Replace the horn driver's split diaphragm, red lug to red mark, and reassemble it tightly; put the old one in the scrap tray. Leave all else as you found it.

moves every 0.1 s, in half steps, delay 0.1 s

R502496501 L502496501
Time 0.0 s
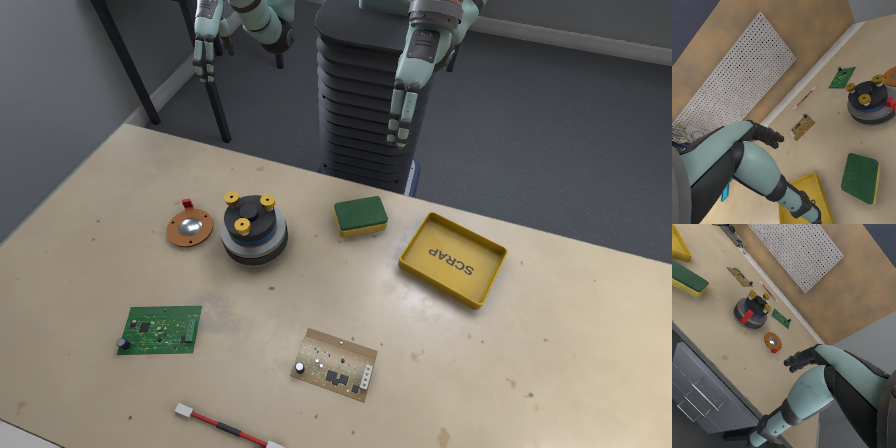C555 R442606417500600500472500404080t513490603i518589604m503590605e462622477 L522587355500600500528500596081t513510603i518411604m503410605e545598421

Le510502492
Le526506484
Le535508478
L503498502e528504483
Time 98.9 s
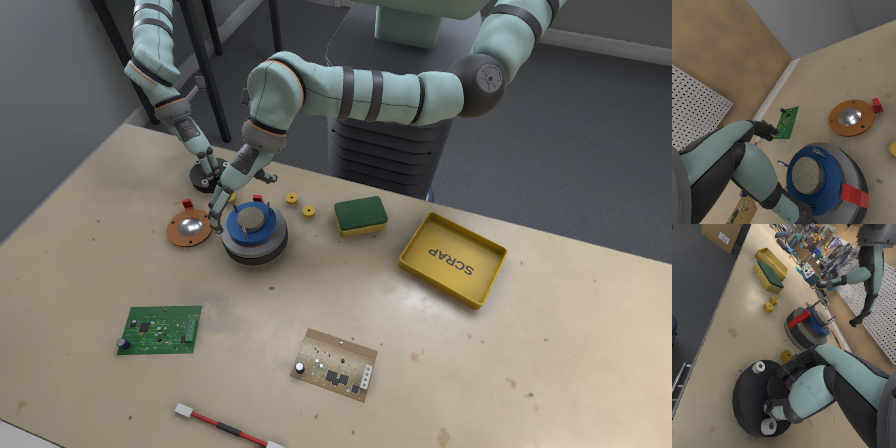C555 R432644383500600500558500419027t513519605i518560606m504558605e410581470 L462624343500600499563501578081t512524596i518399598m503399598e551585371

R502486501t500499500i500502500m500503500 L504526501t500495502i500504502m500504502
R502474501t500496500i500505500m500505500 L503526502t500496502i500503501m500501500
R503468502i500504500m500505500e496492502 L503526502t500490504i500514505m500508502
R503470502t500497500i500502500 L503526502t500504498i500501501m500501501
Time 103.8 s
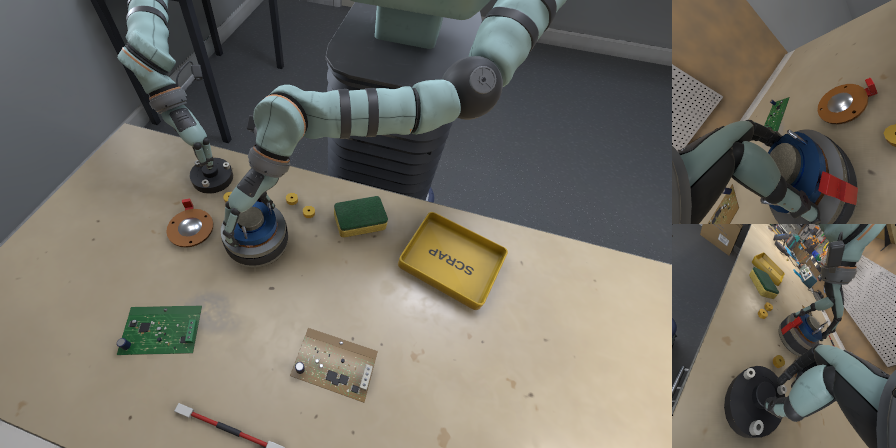C555 R432638383500600500558500419012t512522605i513556605m505537563e409579471 L462635342500600499563501578081t512509604i518412604m503413605e551586372

L503474502
L503476499
L502476501
L503476502
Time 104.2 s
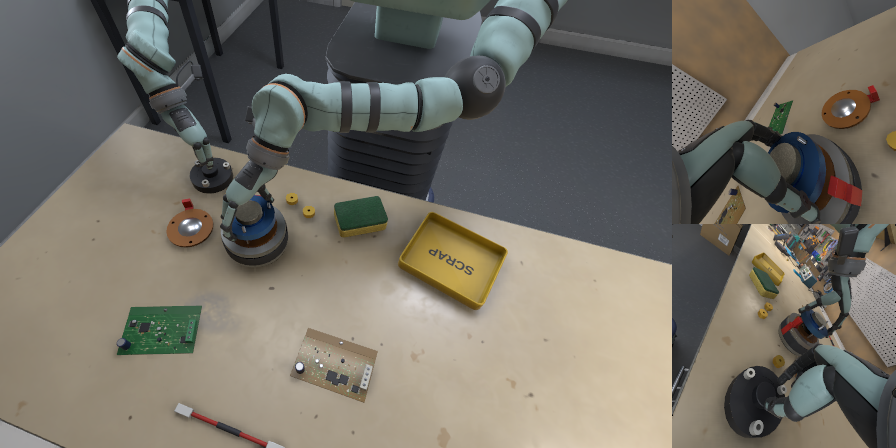C555 R432638383500600500558500419012t512522605i513556605m505537563e409578471 L462631342499600499563501578081t512509604i518412604m503413605e551585371

L502476501
L502478501
L503478502
L503476502
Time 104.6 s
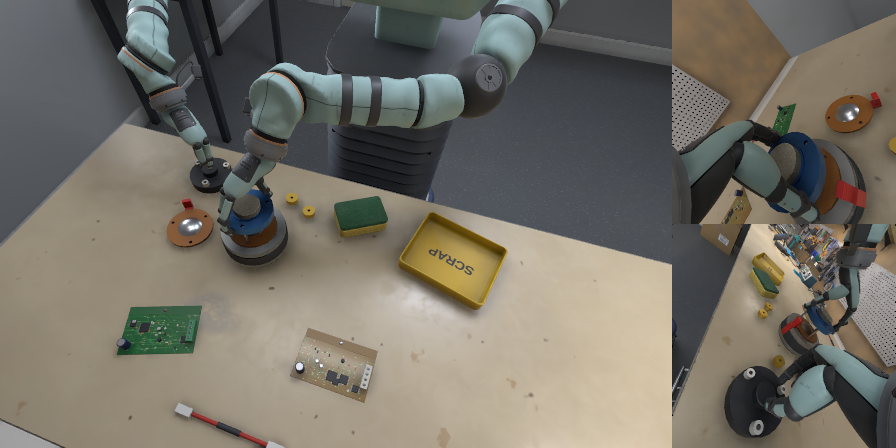C555 R432638383500600500558500419012t512522605i513556605m505537563e409578471 L462626343500600499563501578081t512509604i518412604m503413605e551584371

L502468501
L504458501
L516450498
L531448494e522490479
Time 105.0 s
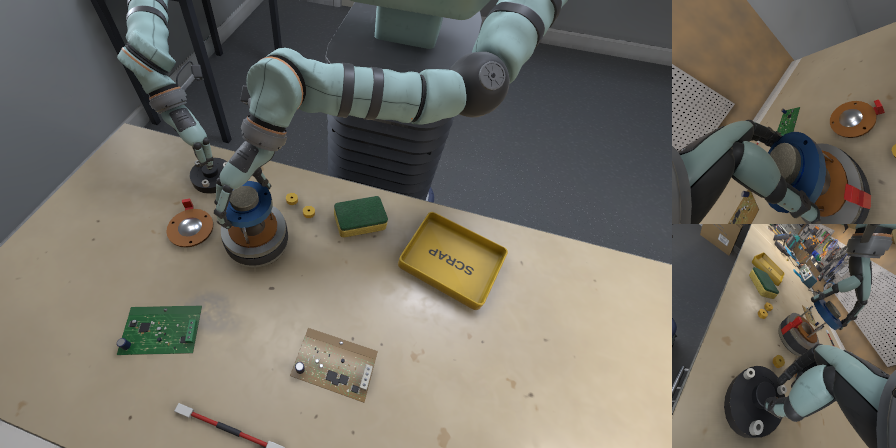C555 R432638383500600500558500419012t512522605i513556605m505536563e409578471 L462620342499600499563501578081t512509604i518412604m503413605e551583369

L554458488e544498472
L576466481i498521504m501513501
L585470478
L587472479
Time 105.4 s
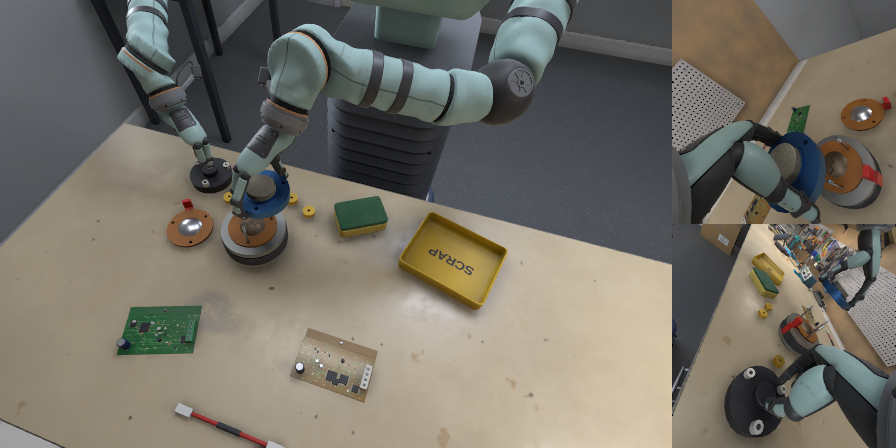C555 R432638383500600500558500419012t512522605i513556605m505537563e409578471 L472611340499600498563502578081t512509604i518411604m503413605e561583364

L587472479
L585472478
L585472478
R503494502 L587472479
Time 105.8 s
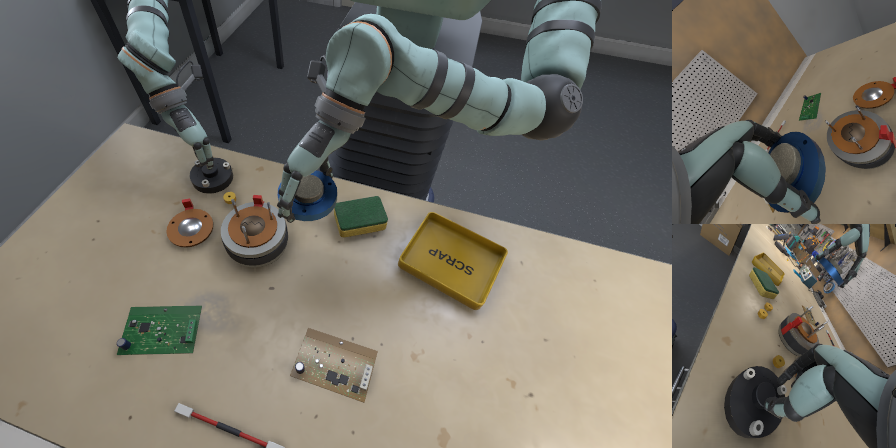C555 R432638383500600500558500419012t512522605i513556605m505537563e409579471 L491606335499600498563502578081t512509604i517411604m503413606e577585360

R503478502497506501500 L587470479
R502456501494516498500 L587472479
R503436499491524499500 L587472479
R508426498489530498500 L587472479
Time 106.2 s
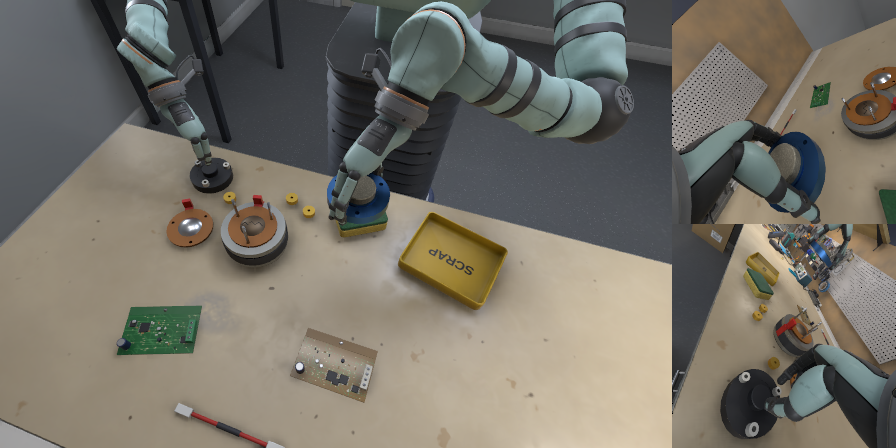C555 R433634383501600498554498416012t512522605i513556605m505537563e408576473 L509600330499600498563502578081t512509604i517411604m503413606e593585358

R523438487488532497500 L587472479
R539458471488532497500 L585470478
R554478457488534497500 L586472476
R565492447486534495500e533594455 L586472476
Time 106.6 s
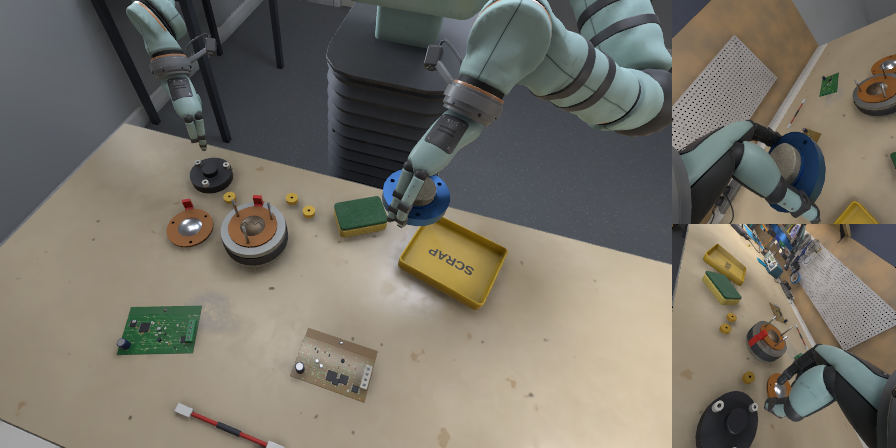C555 R437621379501599489532490406012t512522605i513556605m505537563e407572475 L527594325499600499563502578081t512509604i517411604m503413606e609581358

R568498442485534497500e547608445 L585472478
R569498441487534498500e558604436 L584472480
R570498443487534498500 L584470480
R568498447488532497500 L581472480
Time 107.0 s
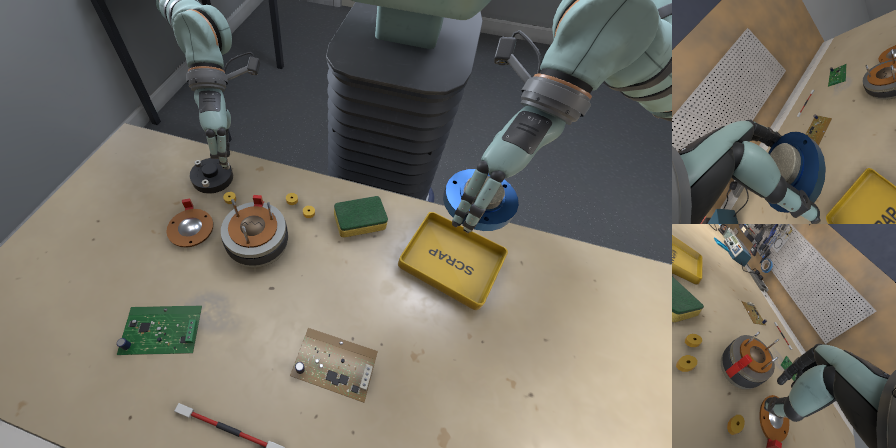C555 R451621366499598480507480402012t512522605i513556605m505537563e416593463 L546589320499600499563502578081t512509604i517411604m503413606e624577362

R555500458489526498500 L566476484500500500500t500466502i499522504
R538500473493518500500 L548482489
R519498486496510499500 L525488495
hold
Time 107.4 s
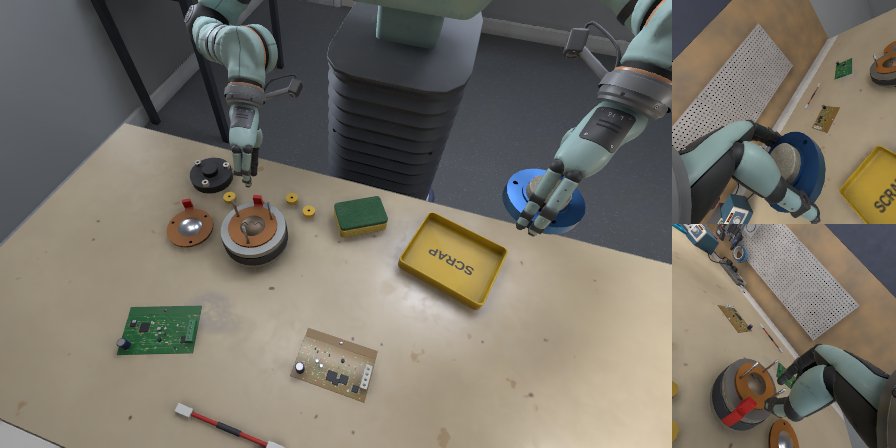C555 R463621356496596473488473405012t512522605i513556605m505537563e430606452 L561584316499600499563502578081t512509604i517411604m503413606e634573367

hold
hold
hold
hold
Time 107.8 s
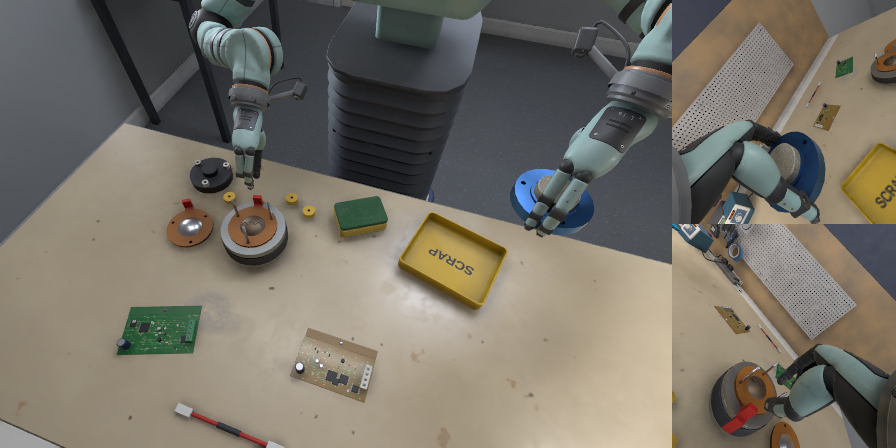C555 R463621355496596472486472405012t512522605i513556605m505537563e431607451 L561584316499600499563501578081t512509604i517411604m503413606e635572367

hold
hold
R498500503 L498496503
R496500502 L497496505
hold
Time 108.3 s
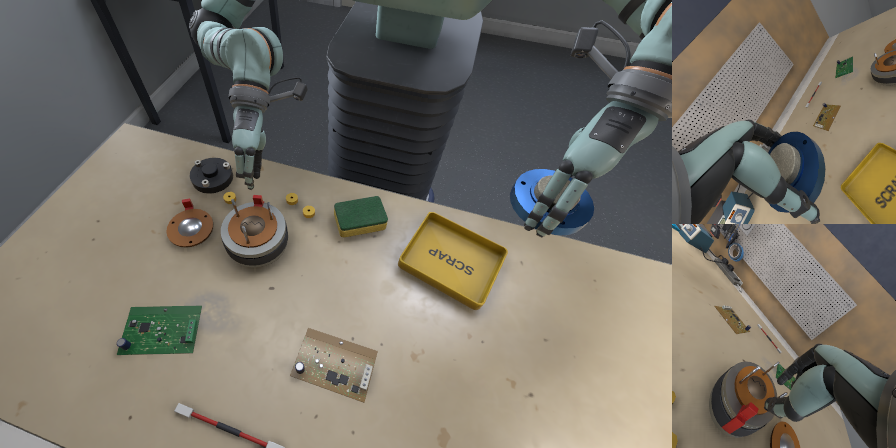C555 R463621355496596472486472405012t512522605i513556605m505537563e431607451 L561584316499600499563501578081t512509604i517411604m503413606e634572367

hold
hold
R501510503
R499526502
